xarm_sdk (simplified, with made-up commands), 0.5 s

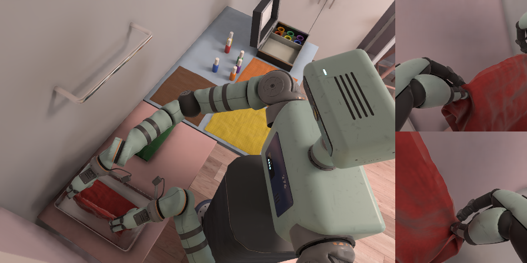R 661 -37 114, 52 5 -86, 63 66 41, 0, tips 17 46 101, 19 56 104, 4 35 102. L 520 51 113, 63 -15 -77, -66 -63 -42, 0, tips 15 -51 101, 18 -62 105, 3 -57 104. Base. Camera 379 240 969, -11 -50 -86, -99 4 11
right.set_servo_cartesian([661.3, -36.6, 114.3, 154.3, 18.3, 128.1])
right.set_gripper_position(0)
right.move_thumb(17.2, 45.6, 101.3)
right.move_index(18.7, 55.6, 104.4)
right.move_middle(4.0, 34.5, 102.3)
left.set_servo_cartesian([519.6, 51.1, 113.1, -151.5, -29.3, -61.1])
left.set_gripper_position(0)
left.move_thumb(14.7, -51.2, 100.7)
left.move_index(18.3, -61.8, 105.0)
left.move_middle(3.3, -56.8, 104.2)
base.move(0.0, 0.0, 0.0)

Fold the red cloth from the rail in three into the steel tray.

right.set_servo_cartesian([665.6, -31.8, 102.0, 153.6, 18.0, 127.4])
right.move_thumb(15.9, 61.0, 91.8)
right.move_index(17.5, 42.3, 99.8)
right.move_middle(4.3, 30.8, 99.9)
left.set_servo_cartesian([522.4, 58.1, 100.7, -151.4, -28.8, -59.6])
left.move_thumb(16.7, -66.5, 91.4)
left.move_index(17.4, -48.9, 101.8)
left.move_middle(3.6, -52.4, 102.9)
